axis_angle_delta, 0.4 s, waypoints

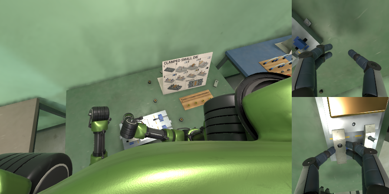R 254 46 105, -4 0 -100, -100 -4 4, 21, tips 0 -20 144, 12 19 146, -12 19 146. L 337 219 129, -1 0 -100, 65 76 -1, 40, tips 0 29 146, 12 -28 147, -12 -28 147. Base. Camera 91 -15 856, 42 -11 -90, -25 -97 0

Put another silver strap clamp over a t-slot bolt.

right position: 0.0 -0.1 -2.8; gripper: 0.6; thumb: 0.0 2.8 -1.3; index: 0.0 -2.6 -1.2; middle: 0.0 -2.5 -1.1
left position: 0.0 0.0 0.0; rotation: 0.99 0.13 0.03 0.1; gripper: 4.0; thumb: 0.0 0.0 0.0; index: 0.0 0.0 0.0; middle: 0.0 0.0 0.0
base: 0.0 0.0 0.0
